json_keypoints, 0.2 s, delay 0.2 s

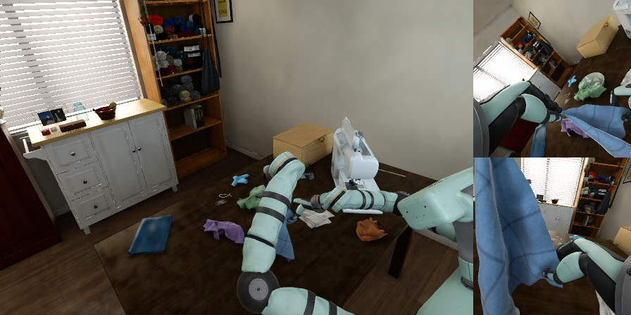R 654 71 162, 17 61 -77, 98 -12 13, 0, tips 13 33 104, 18 44 104, 3 42 103. L 649 158 348, 25 -6 -97, -94 24 -26, 0, tips 10 -32 106, 19 -40 105, 4 -41 105. Base. Camera 84 600 845, 77 -44 -47, -54 -84 -8
{"right": {"points": [633.2, -2.5, 254.6, 644.0, 72.0, 160.7, 663.7, 69.7, 163.2], "thumb": [12.6, 33.5, 104.0], "index": [17.9, 43.9, 104.2], "middle": [3.4, 42.3, 102.7]}, "left": {"points": [619.3, 165.8, 463.6, 639.9, 160.4, 345.0, 658.6, 155.7, 350.2], "thumb": [10.1, -31.6, 105.8], "index": [18.7, -40.1, 104.8], "middle": [3.8, -40.6, 105.1]}, "base": [0.0, 0.0, 0.000]}

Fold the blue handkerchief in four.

{"right": {"points": [634.3, -32.1, 286.0, 643.3, 27.1, 181.5, 663.1, 26.5, 184.8], "thumb": [13.4, 36.4, 103.1], "index": [17.6, 42.3, 103.3], "middle": [3.5, 42.2, 103.0]}, "left": {"points": [619.1, 169.0, 450.9, 639.6, 163.8, 332.3, 658.4, 159.2, 337.5], "thumb": [13.5, -47.4, 100.7], "index": [17.1, -33.2, 101.5], "middle": [4.0, -37.3, 103.4]}, "base": [0.1, -0.1, 0.000]}
